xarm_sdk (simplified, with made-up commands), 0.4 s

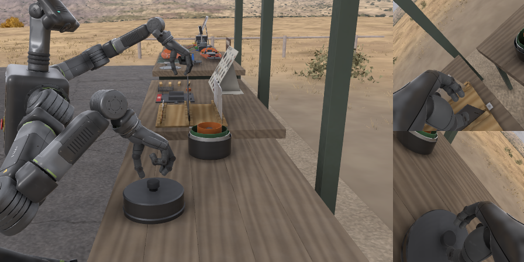R 277 -427 107, 0 0 -100, 100 0 0, 42, tips 15 18 124, 23 75 125, 7 75 125, -10 40 66, -21 39 60. L 638 218 252, 0 0 -100, -87 50 0, 27, tips 15 -25 124, 24 -68 125, 6 -68 126, -10 -40 66, -21 -39 60. Camera -15 -1311 511, 41 86 -30, 90 -43 -1
right.set_servo_cartesian([277.1, -426.8, 107.2, 179.9, 0.1, 90.0])
right.set_gripper_position(372)
right.move_thumb(15.3, 18.2, 124.1)
right.move_index(23.5, 75.1, 125.3)
right.move_middle(6.7, 75.5, 125.4)
right.move_ring(-9.9, 40.0, 66.3)
right.move_little(-21.2, 38.8, 59.6)
left.set_servo_cartesian([638.0, 217.9, 252.1, -179.9, 0.0, -120.0])
left.set_gripper_position(242)
left.move_thumb(14.5, -25.3, 124.5)
left.move_index(23.8, -67.6, 125.2)
left.move_middle(6.1, -67.8, 125.6)
left.move_ring(-10.2, -40.1, 65.8)
left.move_little(-21.2, -39.1, 59.8)

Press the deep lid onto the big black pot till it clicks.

right.set_servo_cartesian([276.6, -426.8, 81.4, 179.9, 0.1, 90.1])
right.set_gripper_position(251)
right.move_thumb(15.3, 23.6, 124.2)
right.move_index(23.5, 66.8, 125.3)
right.move_middle(6.6, 67.0, 125.4)
right.move_ring(-9.9, 39.8, 65.5)
right.move_little(-20.9, 38.8, 59.7)
left.set_servo_cartesian([637.9, 217.4, 252.2, -179.8, 0.0, -120.0])
left.move_thumb(14.7, -25.8, 124.5)
left.move_index(23.8, -67.5, 125.3)
left.move_middle(6.1, -68.0, 125.7)
left.move_ring(-10.2, -40.0, 65.8)
left.move_little(-21.2, -39.2, 59.1)
